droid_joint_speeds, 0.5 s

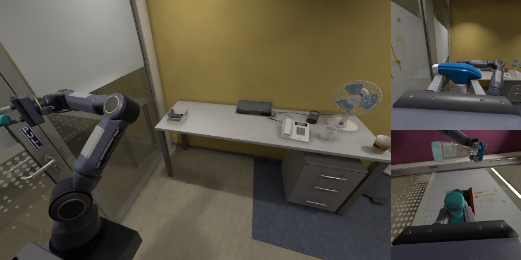R joints -56 -31 -64 104 44 70 -1, 368 -262 1351, 42 91 2, 0 -2 100, 30. L joints 57 44 126 92 -7 50 144, 341 49 1489, 6 -100 -2, -100 -6 -8, 54. Torso joints 581. Base. Camera -454 -57 1607, 30 -76 -58, -94 -33 -6

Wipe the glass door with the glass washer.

[-0.18, 0.20, 0.31, 0.39, 0.56, -0.95, -0.27, 1.00, 0.08, 0.01, 0.13, -0.15, 0.09, 0.24, 0.03, 0.52, 0.000, 0.000, 0.000, 0.000]
